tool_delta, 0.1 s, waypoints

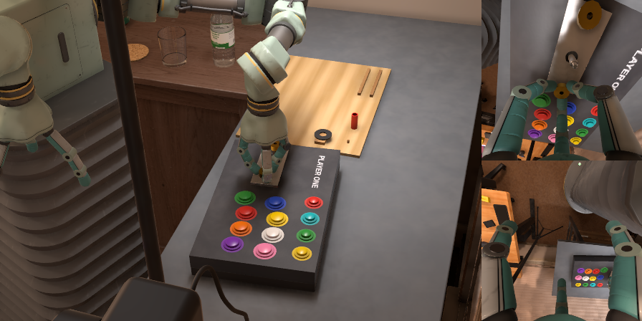R -365 748 943, 0 100 0, 67 0 74, 142, tips 0 -82 147, 71 41 147, -71 41 147. L 6 937 1166, 0 100 0, 83 0 56, 19, tips 0 17 146, 15 -9 146, -16 -9 146. Base. Camera 1022, -3 61 79, 100 5 0

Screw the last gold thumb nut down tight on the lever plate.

R500500500 L500500505500500500486t500490496i489507495m515507493 B500500500
